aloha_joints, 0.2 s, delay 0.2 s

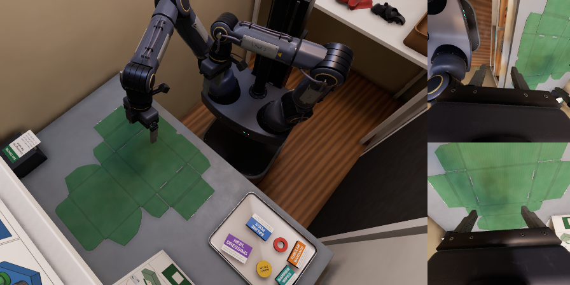R joints -13 19 8 76 -29 80 31, 516 -181 178, 26 -4 -97, 15 99 0, 100. L joints -48 19 29 91 -28 87 -19, 251 -81 195, 26 -4 -97, 96 -14 26, 56. Torso joints 320. Base. Camera 710 237 947, -34 -23 -91, -56 83 0
[-0.839, 0.332, 0.507, 1.588, -0.483, 1.524, -0.332, 0.51, -0.231, 0.332, 0.144, 1.323, -0.503, 1.391, 0.535, 0.91, 0.320, 0.000, 0.000, 0.000]

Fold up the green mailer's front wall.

[-0.840, 0.331, 0.506, 1.576, -0.481, 1.535, -0.337, 0.51, -0.237, 0.332, 0.141, 1.311, -0.501, 1.402, 0.532, 0.91, 0.277, 0.000, 0.000, 0.000]
